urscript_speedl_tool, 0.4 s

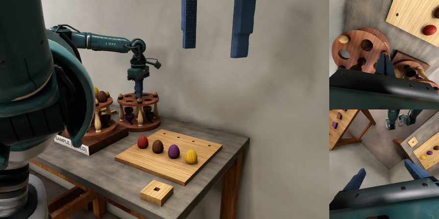R 66 37 391, 0 100 0, -44 0 90, 110. L -113 322 1126, -1 100 0, -41 0 -91, 3. Base. Camera 492, 0 33 94, 100 1 0

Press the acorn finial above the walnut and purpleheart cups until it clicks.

speedl(in_tool([0.000, 0.000, 0.000, 0.00, 0.00, 0.00]), a=5) # right
rq_move(0) # right
speedl(in_tool([-0.001, 0.000, -0.003, 0.00, 0.00, 0.00]), a=5) # left
rq_move(183) # left
set_base([0.000, 0.000, 0.000])
